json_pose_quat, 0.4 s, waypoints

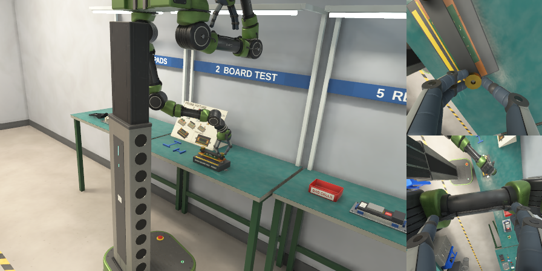R 266 -214 1619, 0 0 -100, 100 0 0, 126, tips 0 -75 146, 12 74 147, -12 74 147. L 439 -94 902, -1 1 -100, 94 -33 -1, 22, tips 0 20 146, 12 -19 147, -12 -19 147. Base. Camera -719 -1320 1572, 60 73 -32, 79 -61 6
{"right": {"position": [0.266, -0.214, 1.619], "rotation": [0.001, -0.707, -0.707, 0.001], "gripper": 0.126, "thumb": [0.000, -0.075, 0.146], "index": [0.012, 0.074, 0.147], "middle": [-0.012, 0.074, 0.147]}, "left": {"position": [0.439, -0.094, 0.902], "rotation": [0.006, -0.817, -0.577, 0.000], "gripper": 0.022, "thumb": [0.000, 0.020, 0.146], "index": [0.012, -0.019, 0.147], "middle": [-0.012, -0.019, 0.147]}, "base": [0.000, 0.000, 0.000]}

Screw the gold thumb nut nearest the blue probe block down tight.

{"left": {"rotation": [0.000, -0.868, -0.496, 0.000], "gripper": 0.007, "thumb": [0.000, 0.015, 0.144], "index": [0.012, -0.017, 0.147], "middle": [-0.012, -0.016, 0.146]}}
